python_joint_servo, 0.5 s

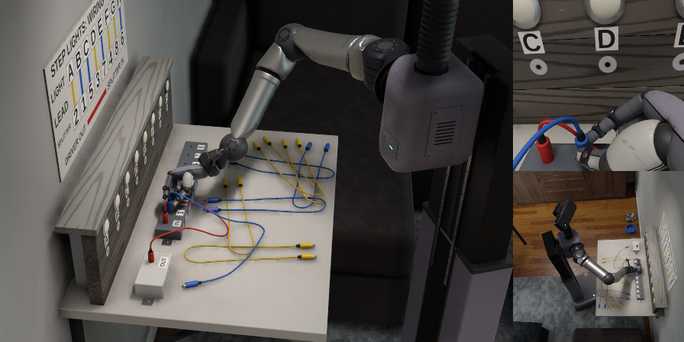R joints 80 65 52 96 -35 30 17, 548 -254 56, 51 60 -61, 76 -65 0, 1, tips 12 30 104, 14 48 105, 5 38 53, -9 36 48. Torso joints 831. Base. Camera 782 1289 1213, -23 -79 -57, -96 27 2
arm.servo_j([1.398, 1.132, 0.912, 1.676, -0.602, 0.518, 0.294])
arm.gripper.move(0.001)
arm.move_thumb(0.012, 0.030, 0.104)
arm.move_index(0.014, 0.048, 0.105)
arm.move_middle(0.005, 0.038, 0.053)
arm.move_ring(-0.009, 0.036, 0.048)
torso.move(0.831)
base.move(0.000, 0.000, 0.000)

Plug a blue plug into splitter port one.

arm.servo_j([1.376, 1.117, 0.918, 1.655, -0.622, 0.520, 0.318])
arm.gripper.move(0.000)
arm.move_thumb(0.016, 0.056, 0.092)
arm.move_index(0.018, 0.022, 0.091)
arm.move_ring(-0.009, 0.036, 0.047)
